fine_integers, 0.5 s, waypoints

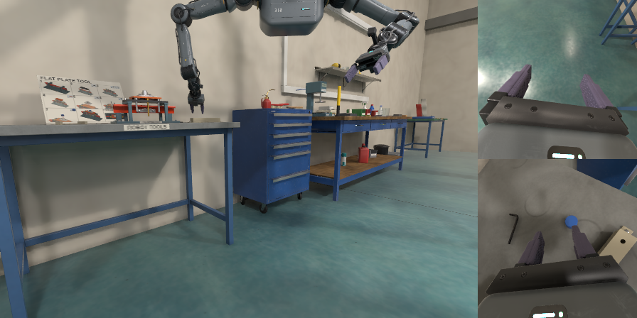R -175 -560 934, -69 -9 -72, -4 100 -9, 54. L 478 187 1028, 53 -58 -62, -80 -59 -12, 94. Base. Camera 1380 -194 869, -99 -6 -16, -6 100 -1
-17523,-55969,93446,64,-23750,1208,5400,47793,18712,102796,22773,-12281,11880,9400,0,0,0

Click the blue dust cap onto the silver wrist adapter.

-21448,-52925,90989,2901,-22578,1396,5400,47790,18708,102797,22768,-12279,11883,9400,-4,2,-3
